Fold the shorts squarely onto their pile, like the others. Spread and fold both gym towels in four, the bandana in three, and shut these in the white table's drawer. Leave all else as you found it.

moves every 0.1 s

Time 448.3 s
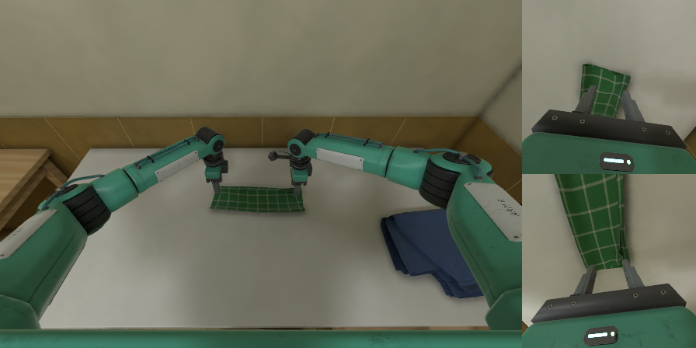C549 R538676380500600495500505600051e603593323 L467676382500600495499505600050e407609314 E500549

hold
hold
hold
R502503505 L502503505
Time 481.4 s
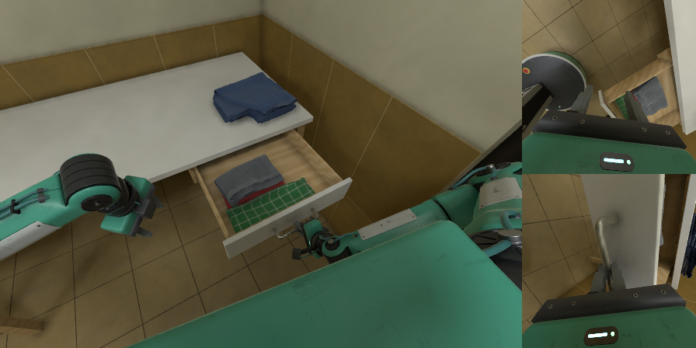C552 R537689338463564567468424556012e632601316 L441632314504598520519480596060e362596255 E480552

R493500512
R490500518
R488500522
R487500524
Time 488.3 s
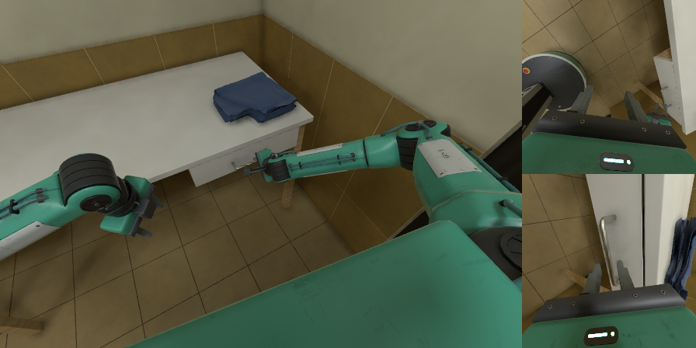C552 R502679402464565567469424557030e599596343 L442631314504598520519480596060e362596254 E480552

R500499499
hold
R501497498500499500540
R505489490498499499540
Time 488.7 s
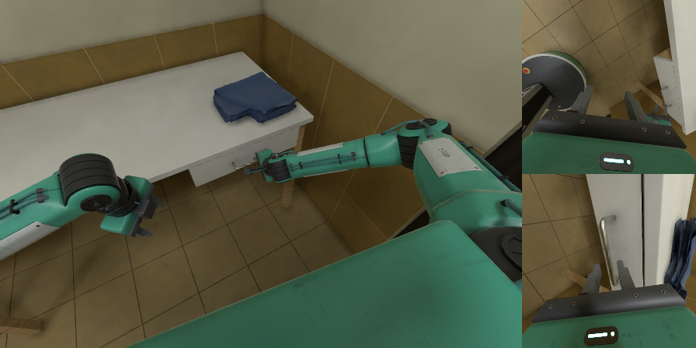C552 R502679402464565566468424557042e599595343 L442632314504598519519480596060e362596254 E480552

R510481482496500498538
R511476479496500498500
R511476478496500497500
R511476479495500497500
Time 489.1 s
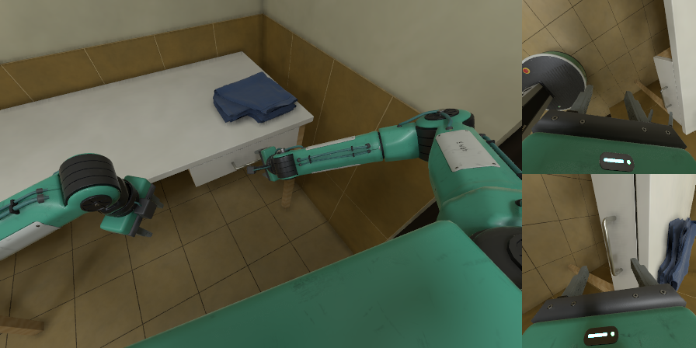C552 R507670393466570563466429561080e606588342 L442631314504598520519480596060e362596254 E480552

R511475480495500498500
R510475480495500497500
R510475480495500497500e509478500
R510474481494500497500e510478499
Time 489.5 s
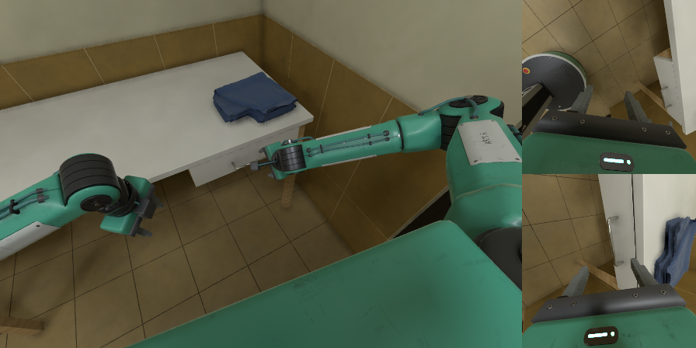C552 R511659385469576557463435567080e612579342 L442632314504598519519480596060e362596254 E480552

R510474482494500497500e509480498
R509473481494500497500
R510473482495500497500
R509473482495500497500
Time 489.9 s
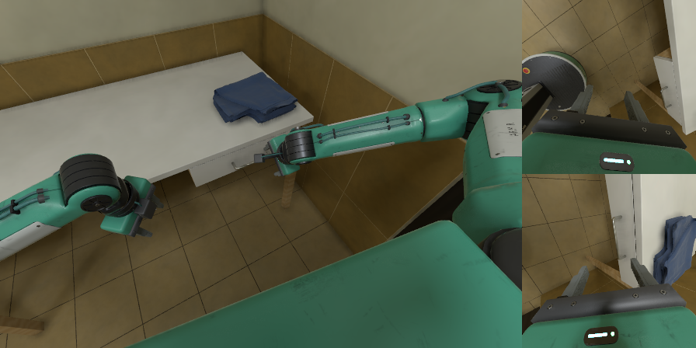C552 R516648377472582550460443572080e618570340 L442632314504598519519480596060e362596254 E480552

R508474484495500497500
R505483490497500498500
hold
hold
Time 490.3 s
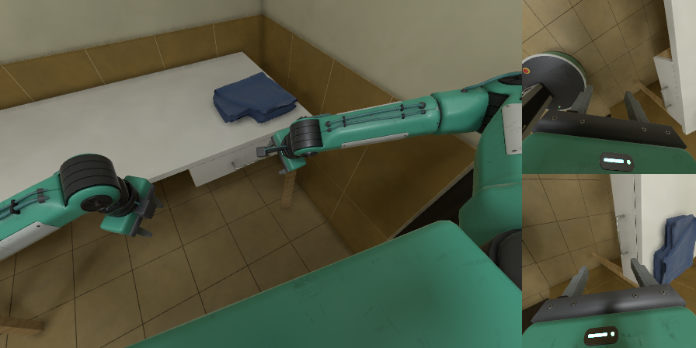C552 R518641373475585546459447574080e620566338 L442632314504598520519480596060e362596254 E480552

hold
hold
hold
hold
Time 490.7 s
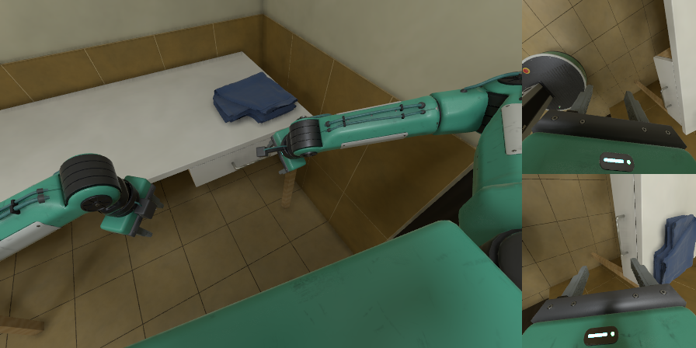C552 R518641373475585546459447574080e620566338 L442632314504598519519480596060e362596254 E480552

hold
hold
hold
hold
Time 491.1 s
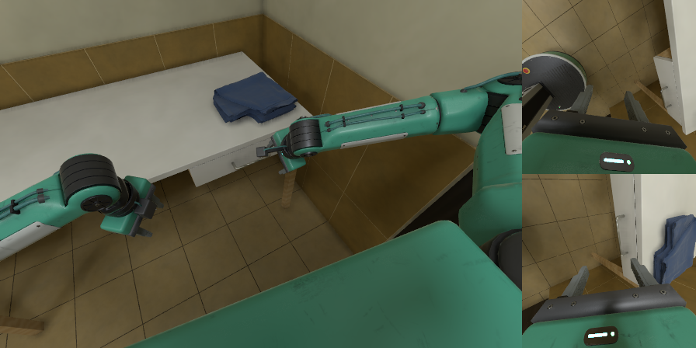C552 R518641373475585546459447574080e620566338 L442632314504598520519480596060e362596254 E480552

hold
hold
hold
hold
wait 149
done
